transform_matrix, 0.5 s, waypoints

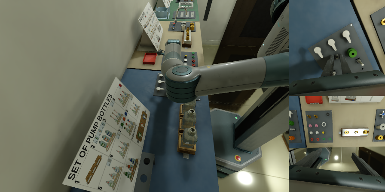R 440 -382 276, 0 0 -100, 0 -100 0, 128. L 559 107 28, 0 0 -100, -19 -98 0, 24. Base. Camera 441 742 662, 28 -58 -77, -93 -36 -7
right matrix: 1.000 0.000 -0.002 0.440 0.000 -1.000 0.002 -0.382 -0.002 -0.002 -1.000 0.276; gripper: 0.128
left matrix: 0.981 -0.194 -0.004 0.559 -0.194 -0.981 0.004 0.107 -0.004 -0.003 -1.000 0.028; gripper: 0.024
base: 0.000 0.000 0.000

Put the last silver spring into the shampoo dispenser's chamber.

right matrix: 1.000 0.000 -0.001 0.439 0.000 -1.000 0.001 -0.382 -0.001 -0.001 -1.000 0.276
left matrix: 0.981 -0.195 -0.001 0.559 -0.195 -0.981 0.003 0.107 -0.001 -0.003 -1.000 0.024; gripper: 0.000
